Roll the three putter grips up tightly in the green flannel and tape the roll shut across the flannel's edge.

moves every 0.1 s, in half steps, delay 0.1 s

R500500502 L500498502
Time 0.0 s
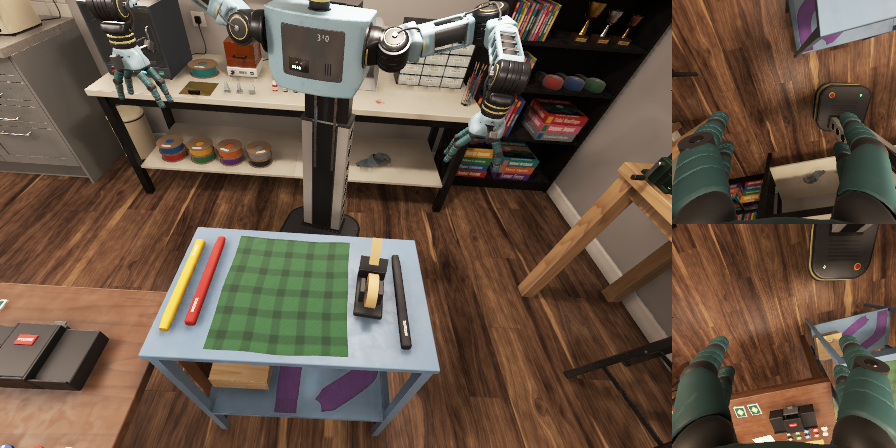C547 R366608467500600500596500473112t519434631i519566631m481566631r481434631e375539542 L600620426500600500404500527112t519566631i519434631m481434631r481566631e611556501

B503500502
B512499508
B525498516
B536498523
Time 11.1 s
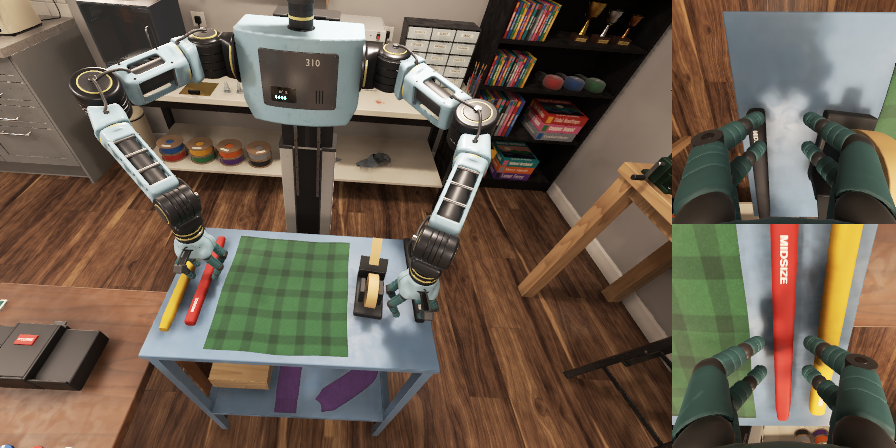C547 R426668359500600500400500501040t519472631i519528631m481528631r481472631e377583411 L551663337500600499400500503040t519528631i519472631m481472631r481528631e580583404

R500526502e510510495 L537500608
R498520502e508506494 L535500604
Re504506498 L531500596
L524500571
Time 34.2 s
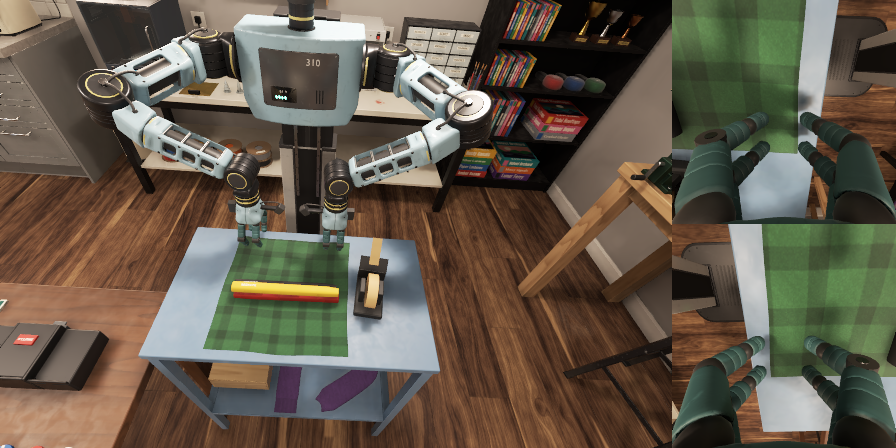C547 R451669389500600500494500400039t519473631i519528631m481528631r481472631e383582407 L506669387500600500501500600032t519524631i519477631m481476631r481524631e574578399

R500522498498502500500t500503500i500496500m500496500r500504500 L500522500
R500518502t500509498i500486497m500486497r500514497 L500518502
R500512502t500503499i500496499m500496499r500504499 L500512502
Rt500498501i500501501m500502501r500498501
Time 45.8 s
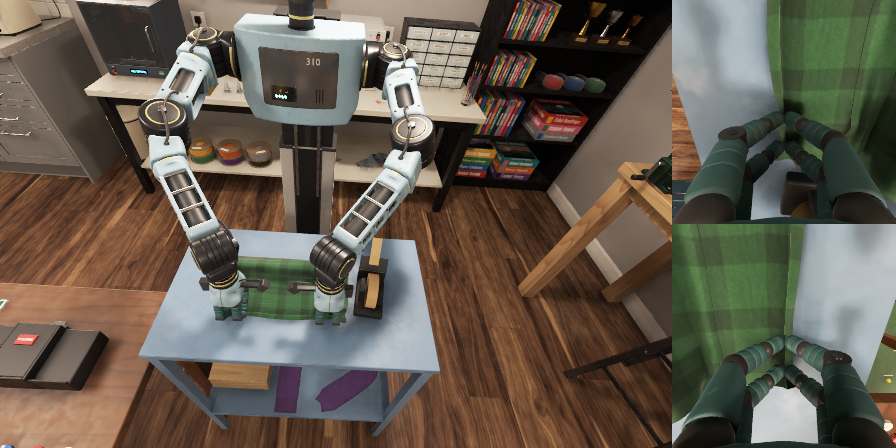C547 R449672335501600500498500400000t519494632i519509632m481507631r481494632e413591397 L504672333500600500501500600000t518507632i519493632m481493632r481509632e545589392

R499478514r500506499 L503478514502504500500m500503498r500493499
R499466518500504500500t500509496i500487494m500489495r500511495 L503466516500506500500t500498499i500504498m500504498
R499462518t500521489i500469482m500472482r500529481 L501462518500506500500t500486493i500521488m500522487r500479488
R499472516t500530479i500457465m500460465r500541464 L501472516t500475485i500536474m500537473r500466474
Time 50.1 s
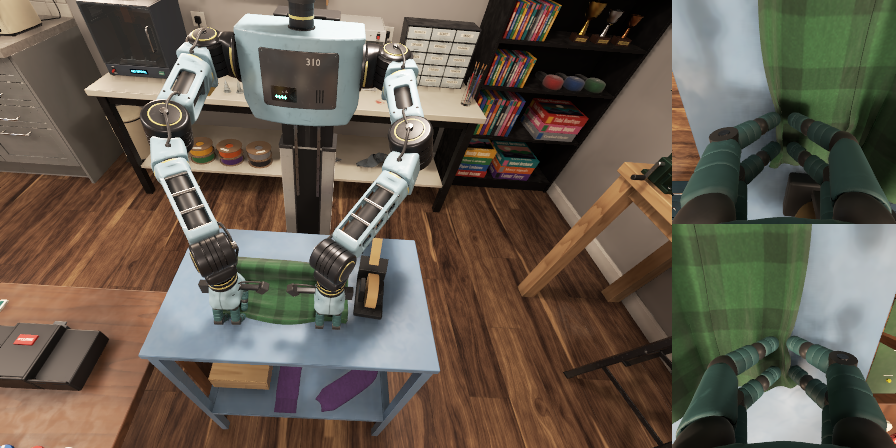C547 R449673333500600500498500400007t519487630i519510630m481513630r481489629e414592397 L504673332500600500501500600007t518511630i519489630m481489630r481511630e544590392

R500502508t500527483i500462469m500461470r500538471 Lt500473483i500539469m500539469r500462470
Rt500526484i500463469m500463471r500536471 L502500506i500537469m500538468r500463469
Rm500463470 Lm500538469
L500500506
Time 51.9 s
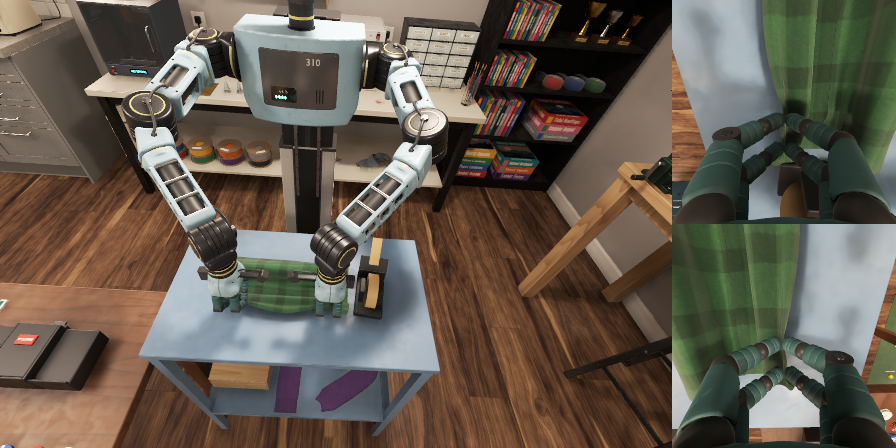C547 R449666337500600500496500400000t519491629i519505628m481508628r481493628e407587397 L504666336500600500505500600000t518509629i519493629m481492629r481508629e550585391

hold
hold
R499476518 L501476518
R500454536 L502454534e534464504
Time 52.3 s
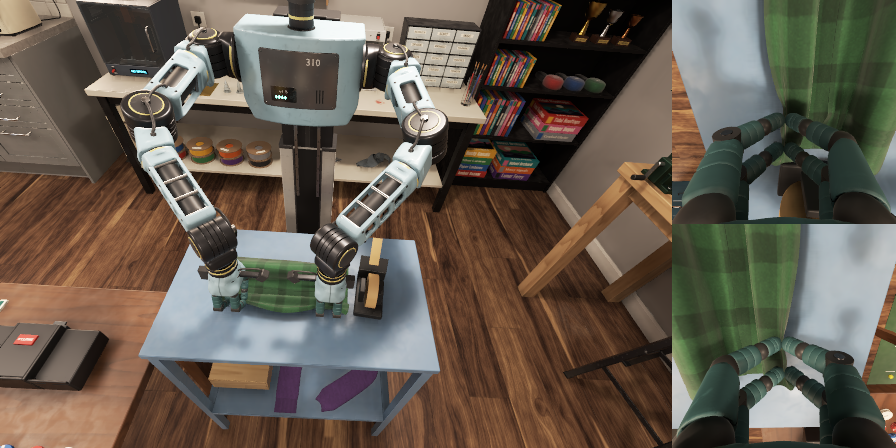C547 R449666337500600500496500400000t519491629i519505628m481508628r481493628e407587397 L504666336500600501505499600000t518509629i519493629m481492629r481508629e550585391

R501436556 L501436552e550450509
R502434570e445456513 L503436566
R504448582e449456515 L504448578
R504466588e453468518 L504466584
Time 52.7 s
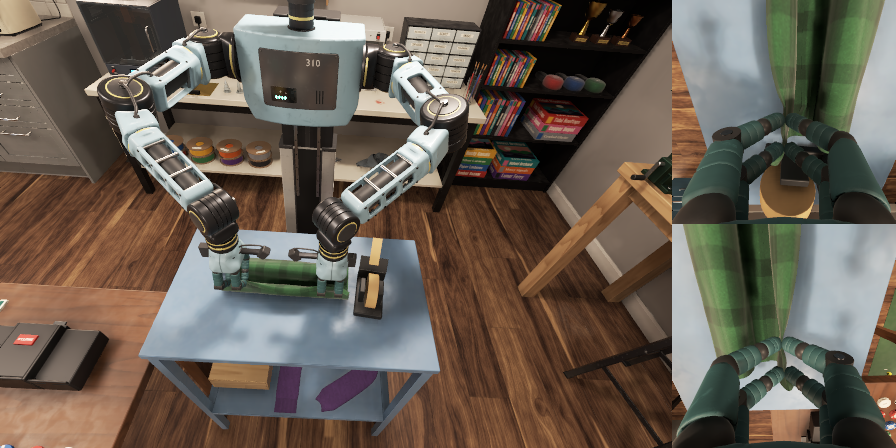C547 R449656347500600499496499400000t519491629i519505628m481508628r481493628e398581399 L504656345500600500505500600000t518509629i519493629m481492629r481508629e558577393

R503484590 L504484586
R502498586 L504496582
R502510570 L505510568
R501522552 L503522550
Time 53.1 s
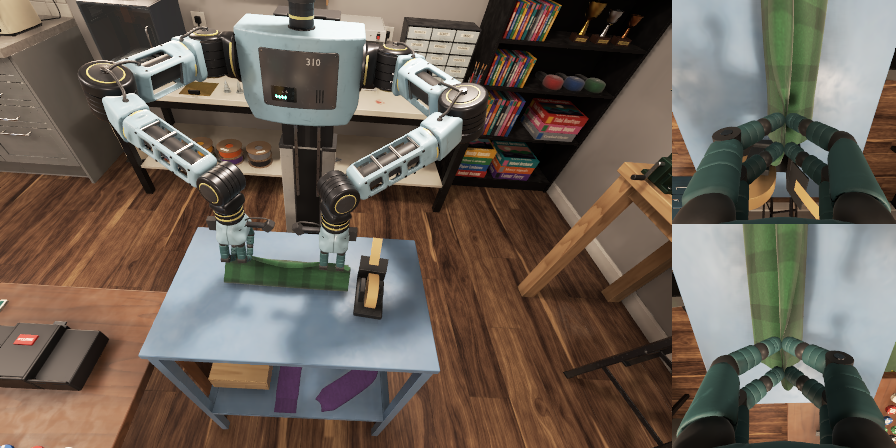C547 R450653362500600499496499400000t519491629i519505628m481508628r481493628e389576403 L505653359500600500505501600000t518509629i519493629m481492629r481508629e567573396

R502532534 L502532532
R501536522 L501534522
R501526512 L499524512
L500512508
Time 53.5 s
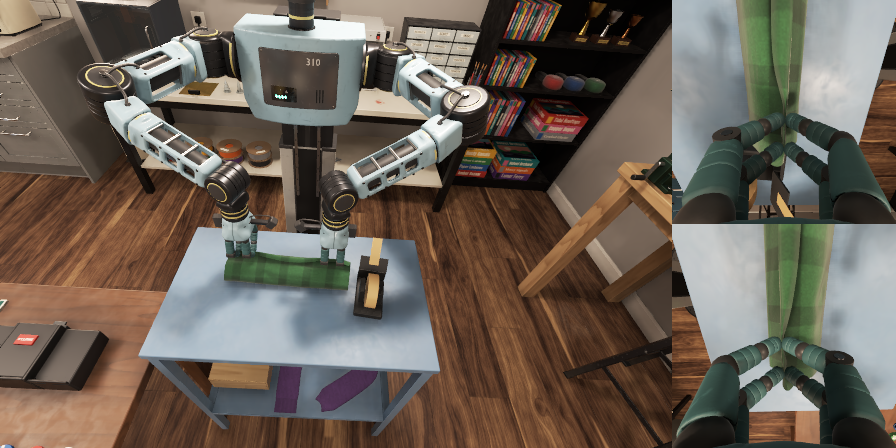C547 R450659368500600500496500400000t519491629i519505628m481508628r481493628e387578404 L506659365500600500505500600000t518509629i519493629m481492629r481508629e569574397

R500502504
hold
hold
hold
hold
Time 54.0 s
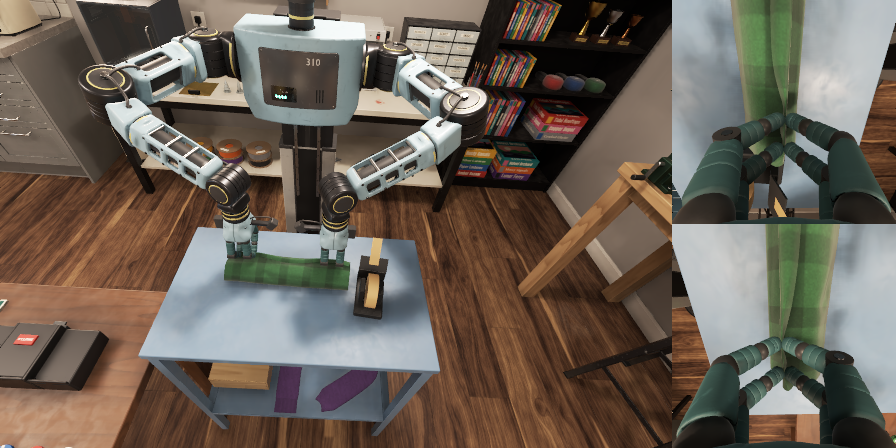C547 R450660368500600500496500400000t519491629i519505628m481508628r481493628e387579404 L505660365500600500505500600000t518509629i519493629m481492629r481508629e569575397

R500498502
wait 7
Rt500524485i500465471m500465472r500535473 Li500536471m500536470r500464471
Rt500514492i500478484m500477485r500523485 Lt500486492i500523485m500524484r500476485
Rt500497500i500502499m500500499r500499499 Lt500503500i500500498m500500498r500500498
Rt500487503i500517503m500514503r500485503 Lt500514502i500485502m500486502r500514502
Rt500485503i500519503m500517503r500482503 Lt500516503i500482503m500483503r500517503
Ri500517503m500516503 Lm500484503r500516503
Rt500495501i500508501m500508501r500493501 Lt500504501i500492501m500492501r500508501
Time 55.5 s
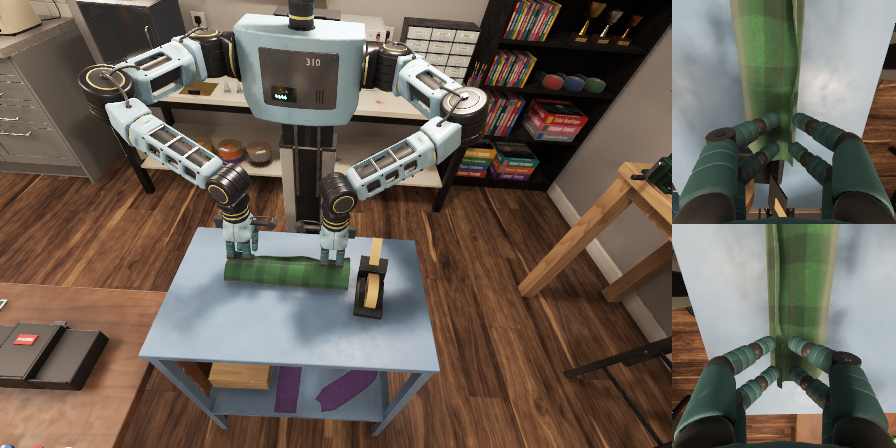C547 R450660368500600500496500400019t519481631i519516630m481516630r481484630e387579404 L505660365500600500505500600019t518519630i519484630m481484630r481516630e569575397

Rt500499500i500502500m500502500 Li500498500m500498500r500502500
Rt500501500
hold
R500492502 L500490502
R500468502 L502464502
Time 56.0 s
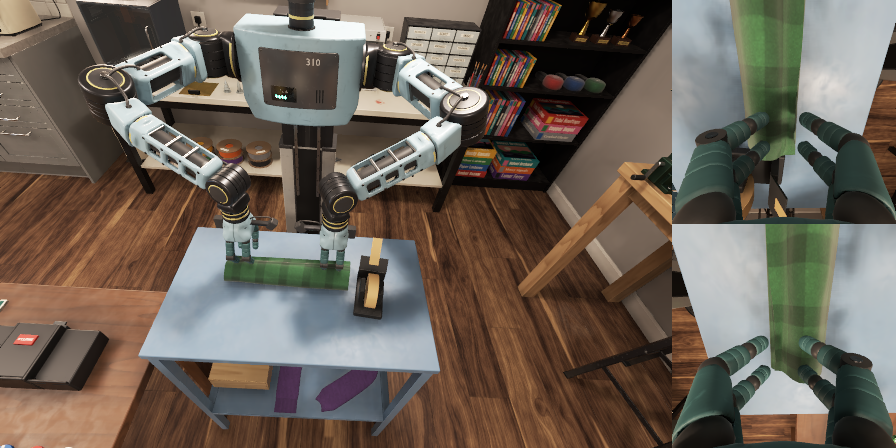C547 R450660368500600500496500400031t519477631i519523631m481523631r481477631e387579404 L505660365500600500505500600031t518523631i519477631m481476631r481524631e569575397

R490442505 L512434505492502500500
R465428516 L539414512474504501500
R436426529 L571406522458506502500
R410432539 L601410531452508502500
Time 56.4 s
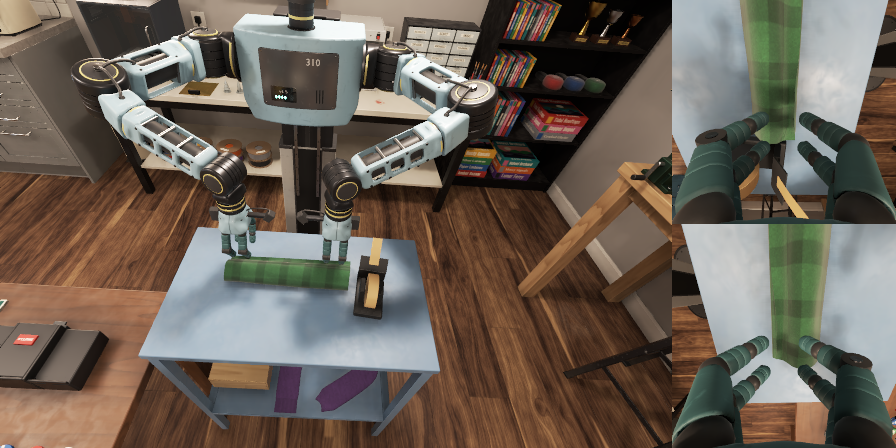C547 R448652368501600500496500400030t519477631i519523631m481523631r481477631e384575406 L508650365500600495506505600031t518523631i519477631m481476631r481524631e574570399

R394436545 L618420536460510502500
R383442548 L626438536482510501500
R386446544 L617460530502510500500
R402456539 L587492518510508499500
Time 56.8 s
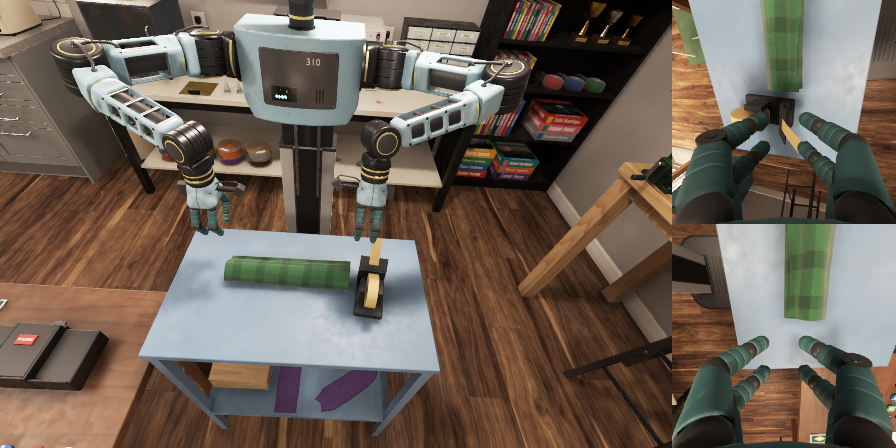C547 R431640376501600499496499400030t519477631i519523631m481523631r481477631e369571420 L527636370497596471511529595031t518523631i519477631m481476631r481524631e596567420

R426468530 L552516507510504499500
R455482518 L524520501
L510512501
L504504500500500498500
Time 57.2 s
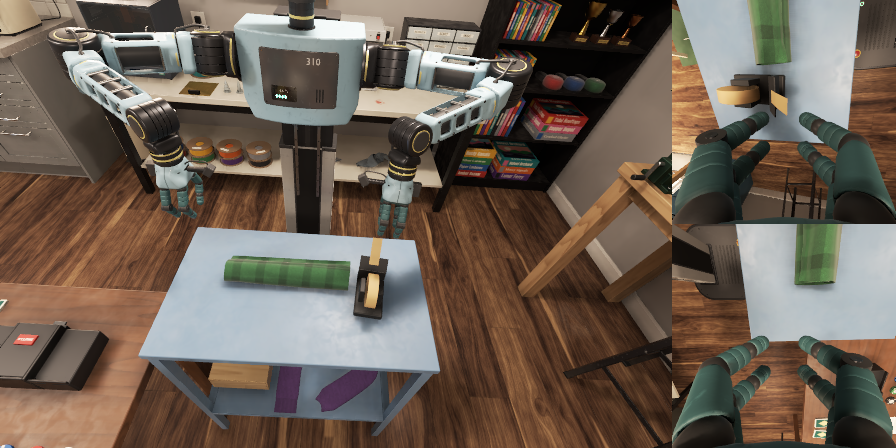C547 R417634381501600499496499400030t519477631i519523631m481523631r481477631e360570433 L539636372496597476514524596031t518523631i519477631m481476631r481524631e602570431

L502500502
hold
R506502500502508500500t500492500i500508500m500508500r500492500 L500502502
R520512495506534500500t500480500i500520500m500520500r500480500e518492469 L498514500
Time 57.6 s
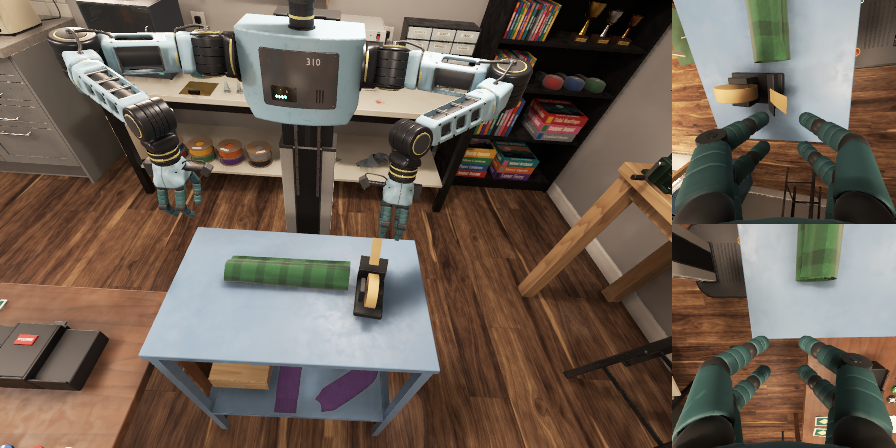C547 R416633381500600500496500400030t519477631i519523631m481523631r481477631e360570433 L539637372496597476514524596031t518523631i519477631m481476631r481524631e602570430

R537524490512564501500t500469500i500531500m500531500r500469500e529492451 L498526496500498500500
R553532485516590499500t500469500i500534500m500533500r500467500 L498534494e491498484
R561538481518604499500t500478499m500524499 L498536494
R565540481518612499500 L498534496
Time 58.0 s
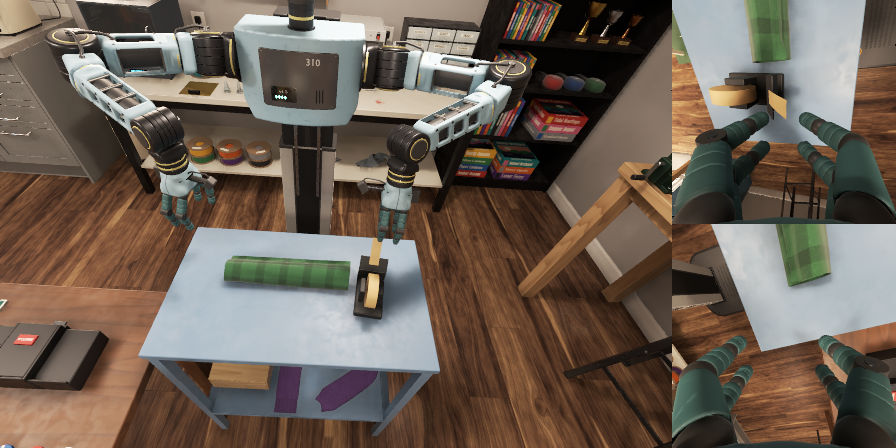C547 R421637380501600506464506407086t519448632i519550632m481550632r481450632e364569426 L539641371497597476514524596031t518523631i519477631m481476631r481524631e601571429

R565542483518614499500i500505499 L498530498500498500500
R565542485518614499500 L498518500
R561542485518610499500
R553542487516598499500
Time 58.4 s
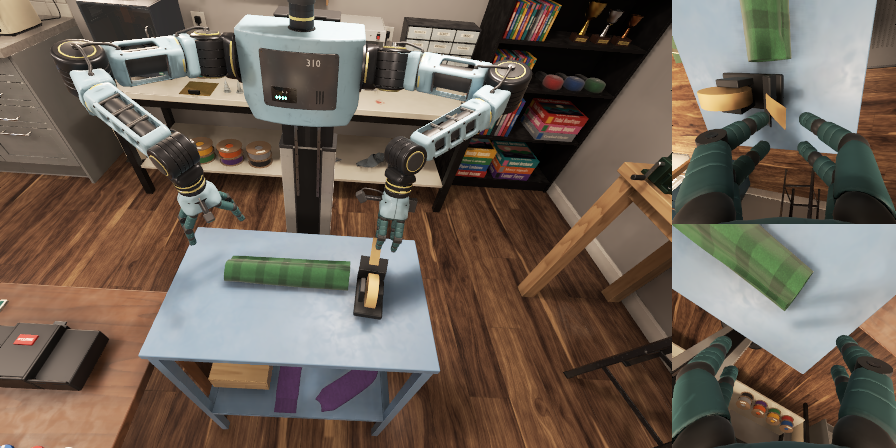C547 R433644376509599515413515452109t519437631i519563631m481562631r481438631e371572416 L539646370497597476513524596031t518523631i519477631m481476631r481524631e600571427

R541544490512578499500e523518477
R526550493506548498500
R512548499
R504534500
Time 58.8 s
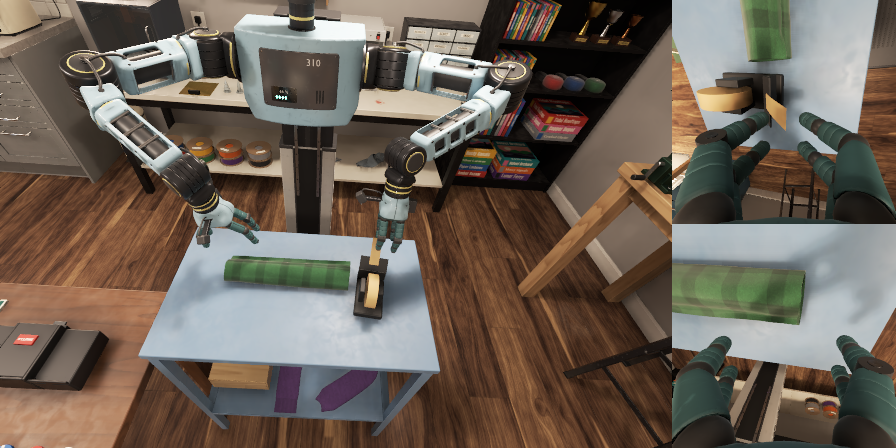C547 R441653374517597517401517502110t519437631i519563631m481563631r481438631e376576412 L539646370497597476513524596031t518523631i519477631m481476631r481524631e600570426

hold
hold
R500500504
hold
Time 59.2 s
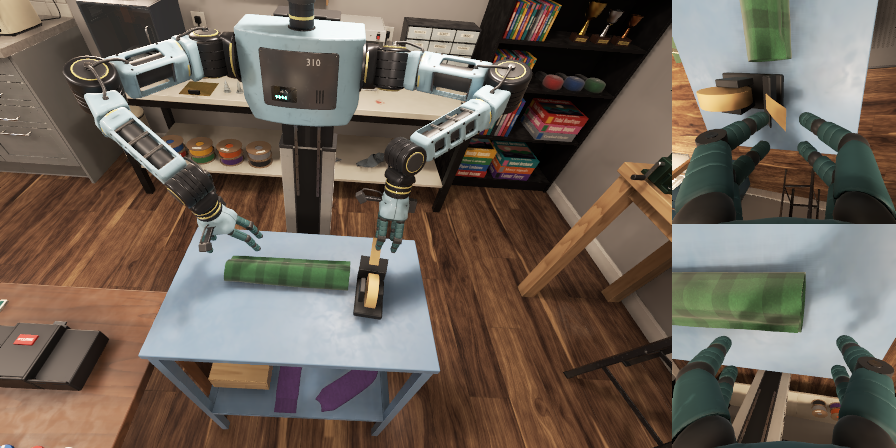C547 R442657374518597516402517504110t519437631i519563631m481563631r481438631e377578411 L539646370497597476513524596031t518523631i519477631m481476631r481524631e600570426

R500504504 Lt500494500i500504500m500505500r500495500
R500516504 L498500500
R500530504 Lt500494500i500504500m500505500r500495500
R500538506 L498498498t500494500i500504500m500505500r500495500
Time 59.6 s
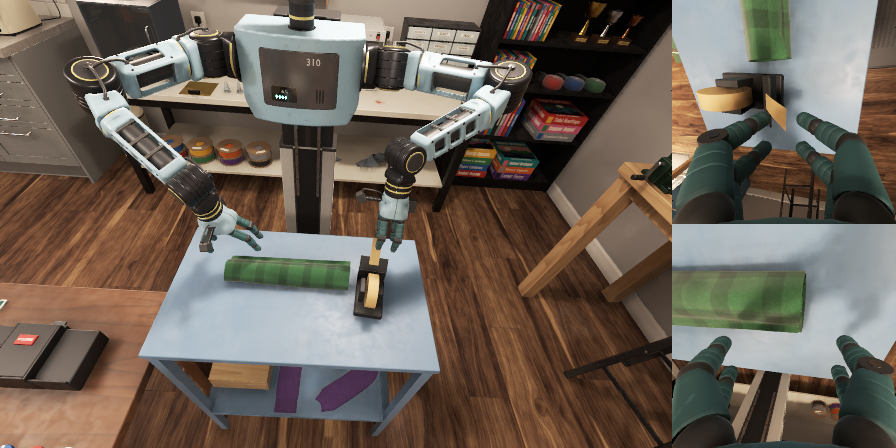C547 R442658374518597516402517504110t519437631i519563631m481563631r481438631e377578411 L539646370497597476513524596024t518519631i519479631m481479631r481521631e600570426

R500538506 Lt500494500i500504500m500505500r500495500
R500530508 Lt500494500i500504500m500505500r500495500
R500522506 L500498500t500494500i500504500m500505500r500495500
R498516506500500500500 Lt500494500i500504500m500505500r500495500
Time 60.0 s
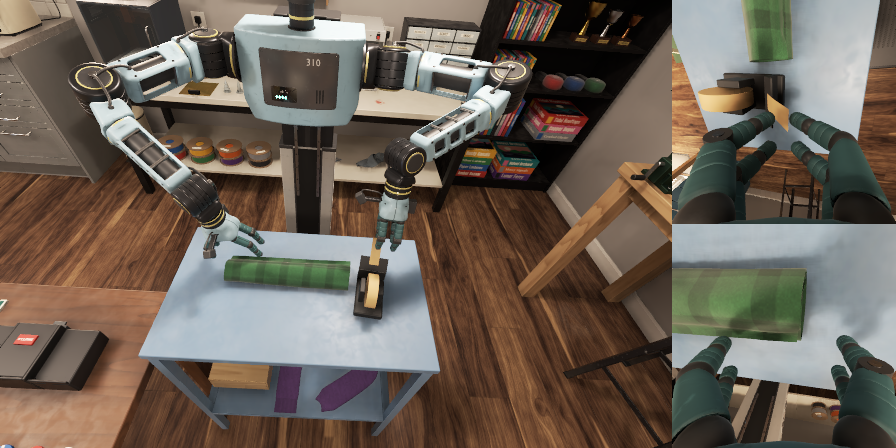C547 R442665375518597516402517504110t519437631i519563631m481563631r481438631e378581411 L538646370497597476513524596013t518512631i519483631m481485631r481515631e600570426

R498514506 L500498498t500494500i500504500m500505500r500495500
Lt500494500i500504500m500505500r500495500
Lt500494500i500504500m500505500r500495500
L498498500t500495500i500504500m500505500r500495500
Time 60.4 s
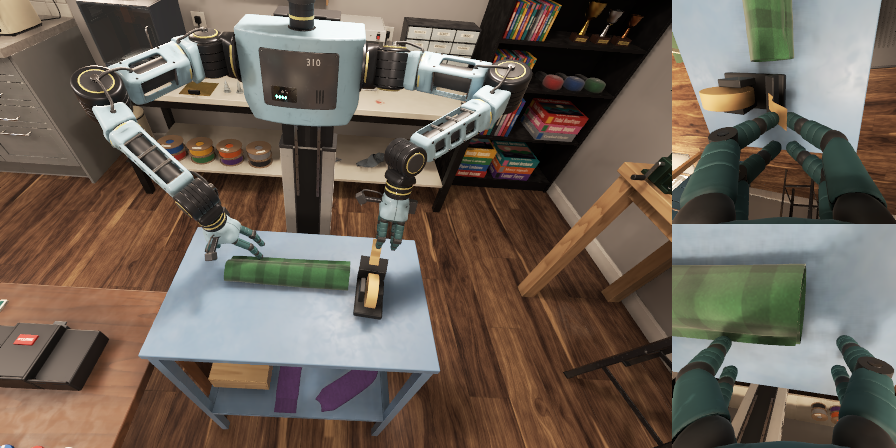C547 R442667375518597517402517504110t519437631i519563631m481563631r481438631e378582411 L539646369497597476513524596002t518505631i519488631m481490631r481510631e599570426

Li500499500m500505500r500495500
Lm500506500r500495500
L498496500m500507500r500494500
L499486490t500496498i500505499m500506498r500495498
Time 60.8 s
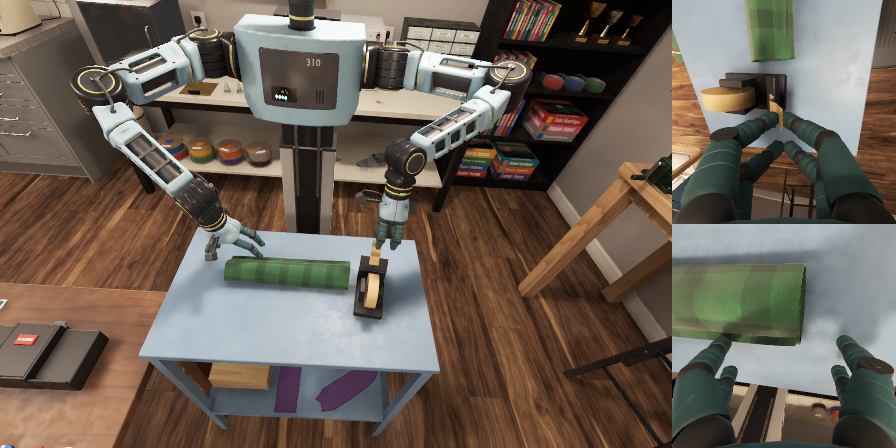C547 R442667375518597516402517504110t519437631i519563631m481563631r481438631e378582411 L538646369497597476513524596000t518502632i519487632m481493632r481507632e599570425

L497474482t500484490i500525488m500524485r500476485
L495468476t501474481i500539473m500538468r500462469
L495462474t501469475i500545463m500543458r500456459
L495452480m500543459r500457460
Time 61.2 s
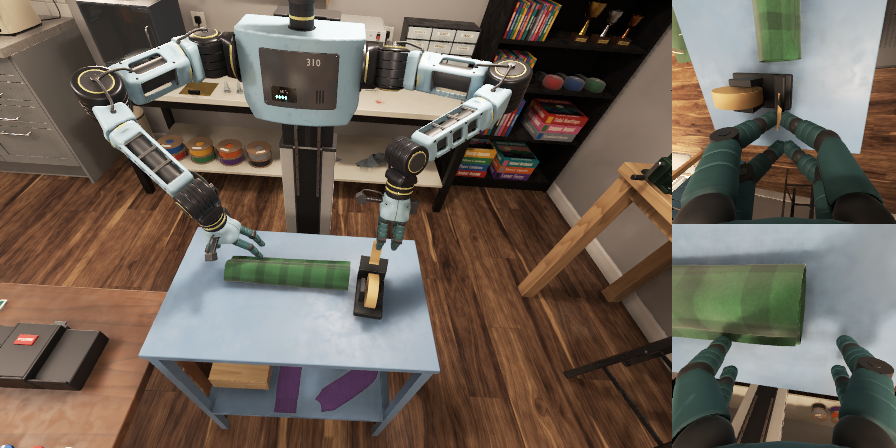C547 R442667375518597517402517504110t519437631i519563631m481563631r481438631e378582411 L538643366497597477513524596000t518501631i519487632m481495632r481505632e598569424

L495444484498498502500t500470476m500542460
L489438489500494502500
L478440497500478504500
L455458510503442510500
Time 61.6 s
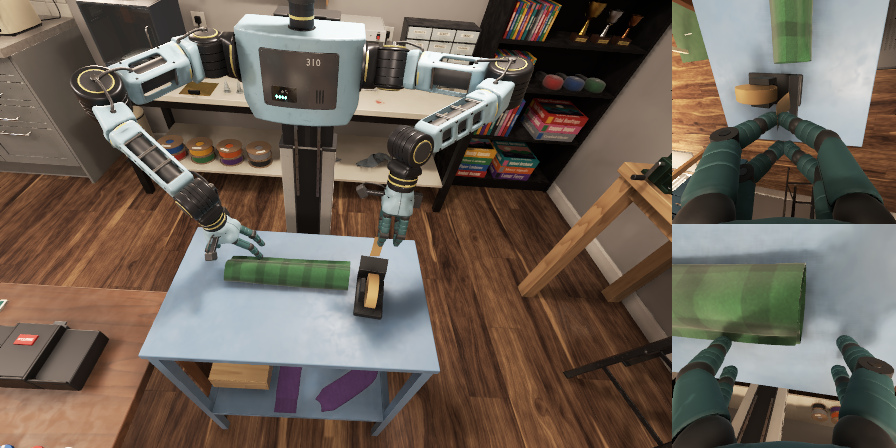C547 R442667375518597516402517504110t519437631i519563631m481563631r481438631e378582411 L537634362496597476511524596000t518501631i519487631m481496632r481505632e597566423

L435478521505408518500e466476458
L420494528507388522500e455476448
L414500532507382524500e449478445
L412502534507378524500
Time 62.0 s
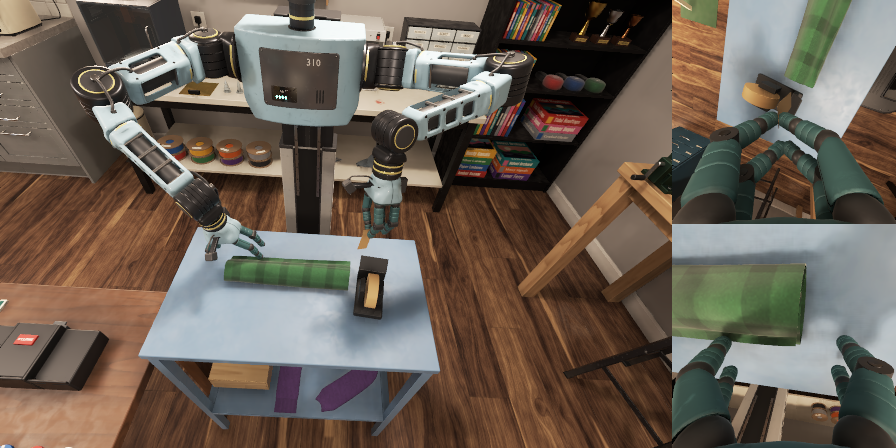C547 R442667375518597517402517504110t519437631i519563631m481563631r481438631e378582411 L527628365499597478465520591000t518500631i519487631m481496632r481505632e592562417

L410504533507378524500
L412506534507378524500
L414510532505378526500
L414514534503378526500e438494457
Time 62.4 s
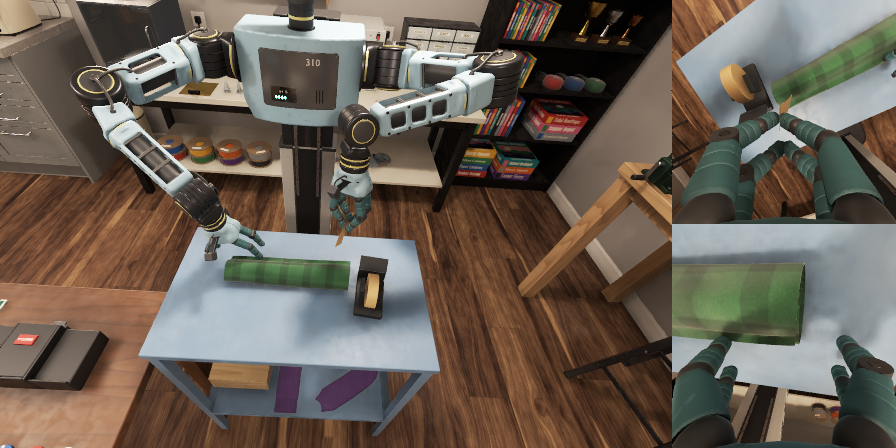C547 R442667375518597516402517504110t519437631i519563631m481563631r481438631e378582411 L511629370500598481410508543000t518501631i519488631m481496632r481505632e582560407

L414516534499378528500
L412520536497378528500
L412522536497376528500
L412524534497376528500
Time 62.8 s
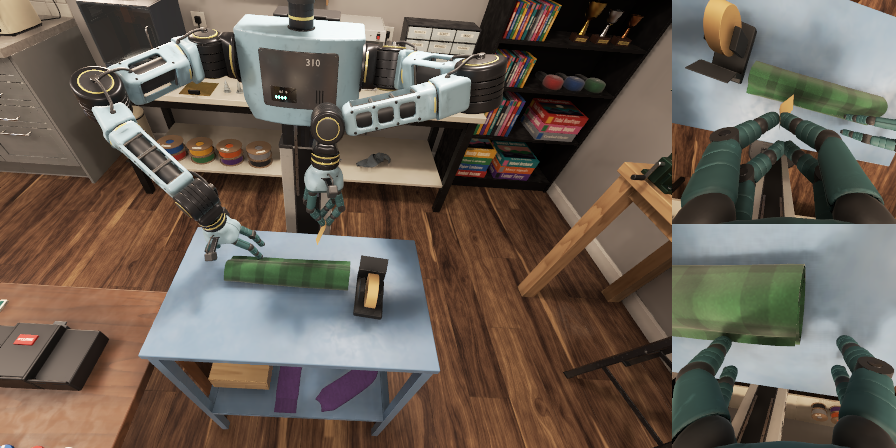C547 R442667375518597516402517504110t519437631i519563631m481563631r481438631e378582411 L496632376498598481405492471000t518501631i519488631m481496632r481505632e570560399

L414526534497378528500
L416530532494378530500e413520472
L424536530493388528500e413522478
L439554525485414525500
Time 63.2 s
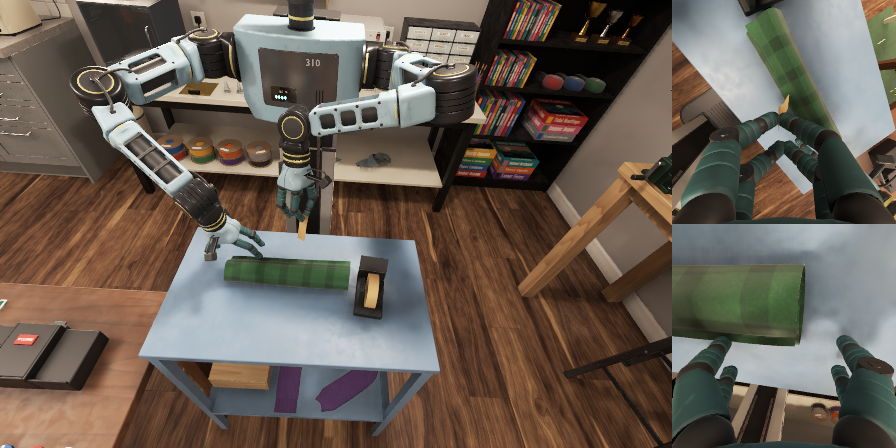C547 R442667375518597516402517504110t519437631i519563631m481563631r481438631e378582411 L480637381498597477453478415000t518501631i519488631m481496632r481505632e555563393

L457570518477444519500
L478580509473470513500i500544464
L492572504476488507500
L500546502484498503500
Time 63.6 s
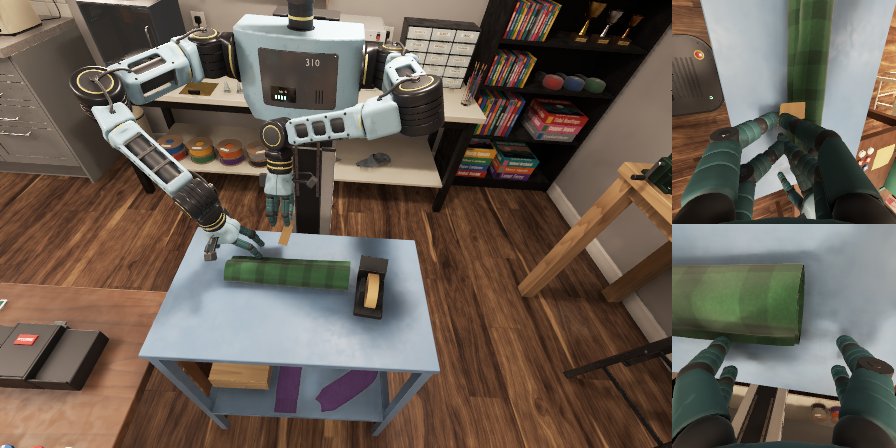C547 R442667375518597516402517504110t519437631i519563631m481563631r481438631e378582411 L471648384499594465494465407000t517501631i519488631m481496632r481505632e542569390

hold
hold
L504500502
hold
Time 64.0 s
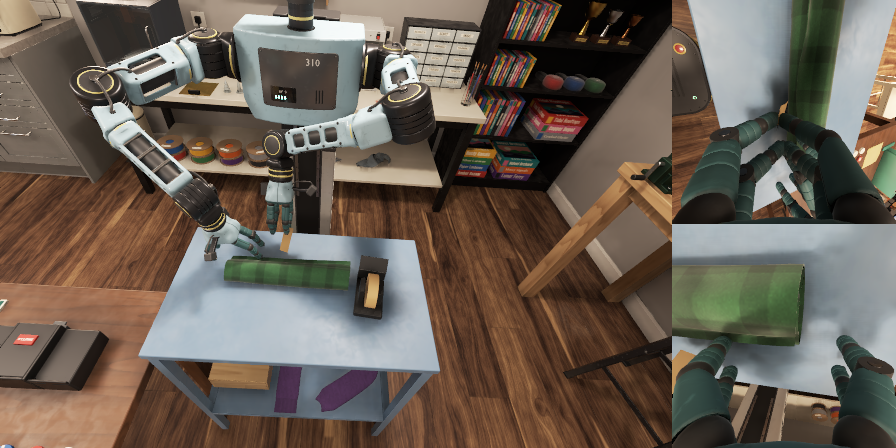C547 R442667375518597516402517504110t519437631i519563631m481563631r481438631e378582411 L471654384498591458495458409000t517501631i519488631m481496632r481505632e539572390

hold
hold
R504498500 L504500502
hold
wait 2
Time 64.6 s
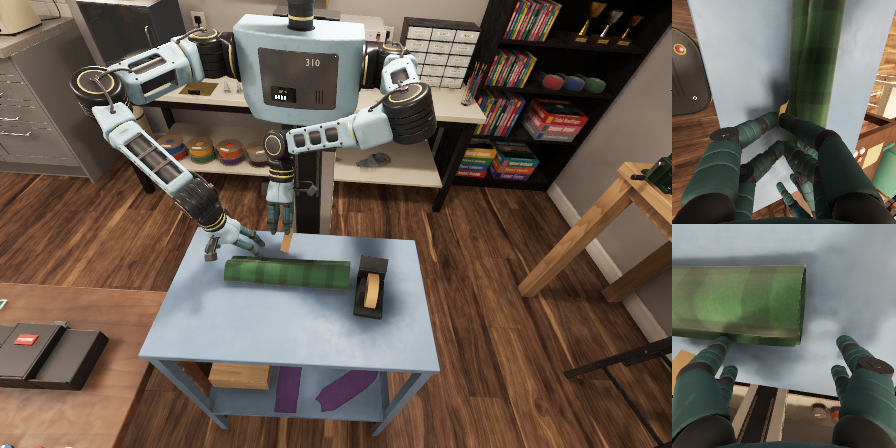C547 R442667375518597517402517504110t519437631i519563631m481563631r481438631e378582410 L471654384498591458495458409000t517501631i519488631m481496632r481505632e539572390

L501508486516500499500
L501518474530500500500
L500520466532500500500
R502500500 L500514468524500499500
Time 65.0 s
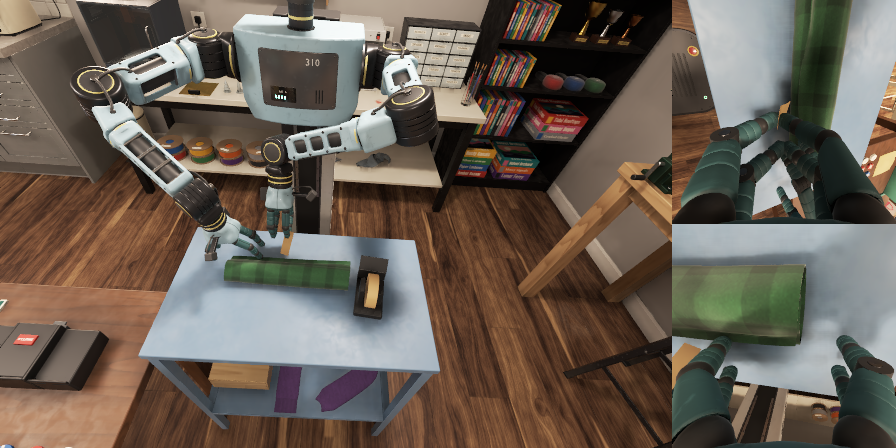C547 R442667375518597516402518504110t519437631i519563631m481563631r481438631e378582410 L471656381498595469495468405000t517501631i519488631m481496632r481505632e541573390

L501508472
L501502474500500500500
L499496472484500501500
L500494470472500503500
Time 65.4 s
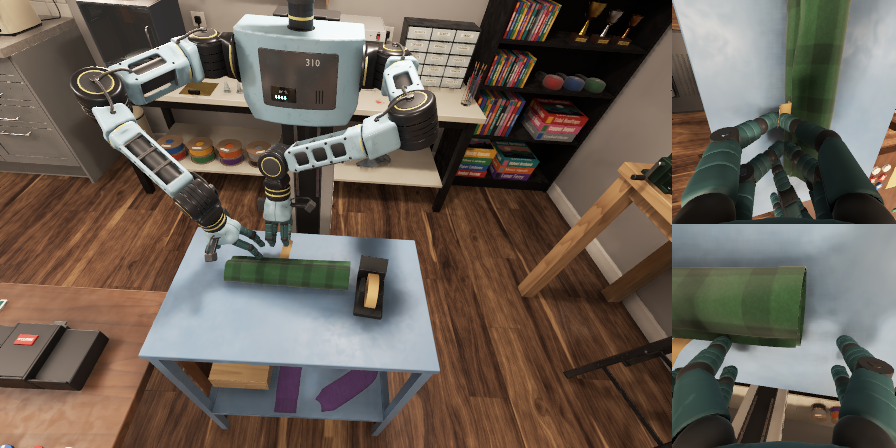C547 R442667375518597516402517504110t519437631i519563631m481563631r481438631e378582410 L471658376499597475495475403000t517501631i519488631m481496632r481505632e542575390

L500496466466500502500e488488499
L500500466464500502500e482490501
Re502500498 L500506468462500502500
L499512472460500502500
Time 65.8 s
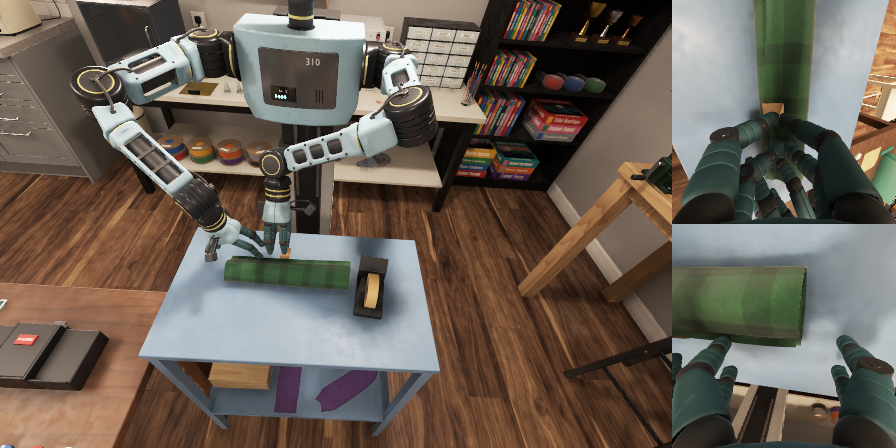C547 R442668375518597516402517504110t519437631i519563631m481563631r481438631e378582410 L470658369498590456495456410000t517501631i519488631m481496632r481505632e540573390

L499512476462500502500
L501516484468500502500
L500510492480500503500
L502504498490500501500
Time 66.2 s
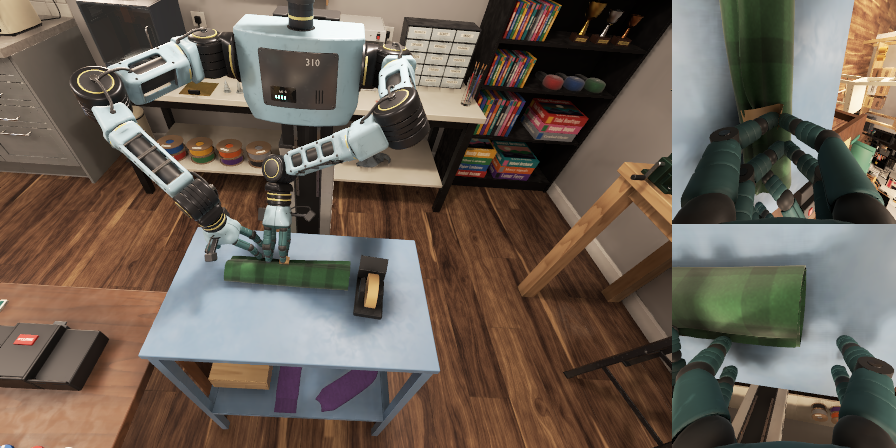C547 R442667375518597516402518504110t519437631i519563631m481563631r481438631e378582410 L470660364497578438496438422000t517501631i519488631m481496632r481505632e536575390

L502496504
L502494508
L502494508
hold
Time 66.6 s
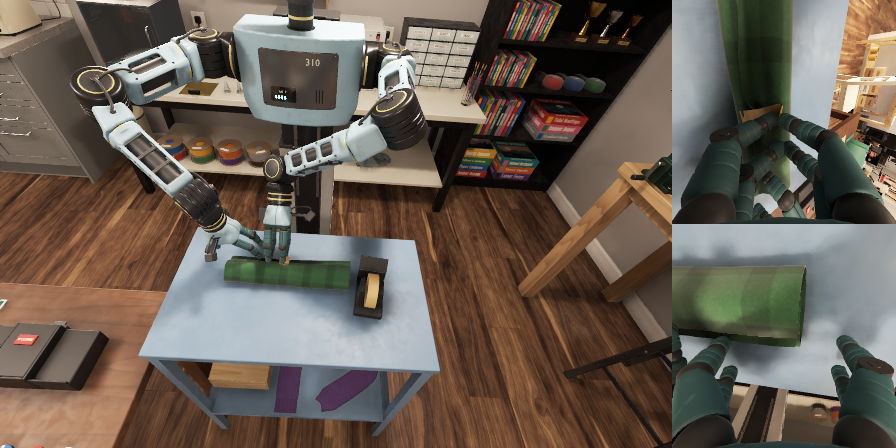C547 R442667375518597516402517504110t519437631i519563631m481563631r481438631e378582410 L470660365497577436496436423000t517501631i519488631m481496632r481505632e535575390

hold
L502498502
hold
L502498500t502471477i500544465m500542461r500458461
L502490498t501480485i500535476m500532474r500467474
L502482492t501500496i500515493m500509492r500490492
L501480484t501514500i500497500m500490499r500510499
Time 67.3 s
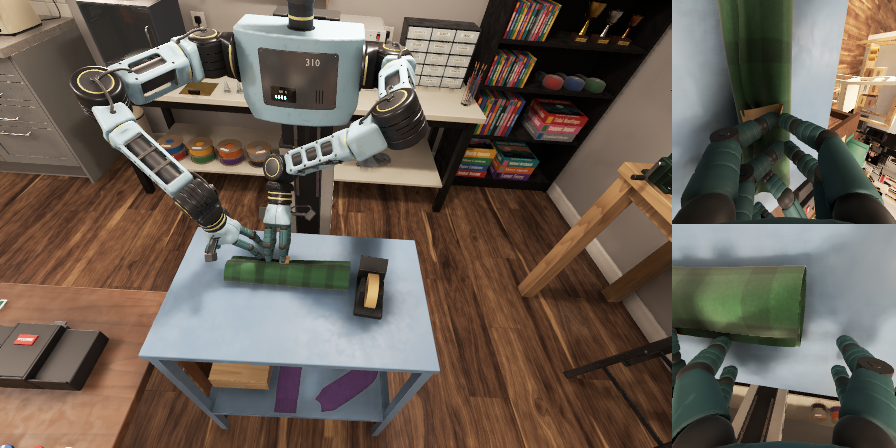C547 R442667375518597516402517504110t519437631i519563631m481563631r481438631e378582410 L470659365497577436496436423000t517501631i519488631m481496632r481505632e535575390

L501484476t501516501i500493501m500488500r500512500
L501492474t501515501i500491501
L501498478t501510501i500494501
L501508486t501502500i500498500m500497500
